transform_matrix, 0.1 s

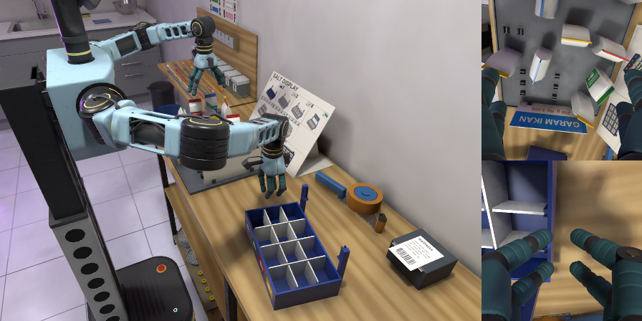R 475 -324 118, -1 -3 -100, 15 99 -4, 16, tips 19 -16 131, 19 16 131, -19 16 131, -19 -16 131. L 463 157 282, 0 0 -100, 99 13 0, 112, tips 19 66 131, 19 -66 131, -19 -66 131, -19 66 131. Base. Camera 61 -974 768, 35 74 -57, 90 -44 -1
right matrix: -0.989 0.150 -0.007 0.475 0.150 0.988 -0.035 -0.324 0.002 -0.035 -0.999 0.118; gripper: 0.016; thumb: 0.019 -0.016 0.131; index: 0.019 0.016 0.131; middle: -0.019 0.016 0.131; ring: -0.019 -0.016 0.131
left matrix: -0.134 0.991 -0.004 0.463 0.991 0.134 -0.001 0.157 -0.001 -0.004 -1.000 0.282; gripper: 0.112; thumb: 0.019 0.066 0.131; index: 0.019 -0.066 0.131; middle: -0.019 -0.066 0.131; ring: -0.019 0.066 0.131
base: 0.000 0.000 0.000

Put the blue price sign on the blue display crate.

right matrix: -0.995 0.098 -0.002 0.470 0.098 0.995 -0.001 -0.248 0.002 -0.001 -1.000 0.131; gripper: 0.015; index: 0.019 0.017 0.131; ring: -0.019 -0.017 0.131
left matrix: -0.134 0.991 -0.003 0.463 0.991 0.134 -0.002 0.157 -0.001 -0.003 -1.000 0.282
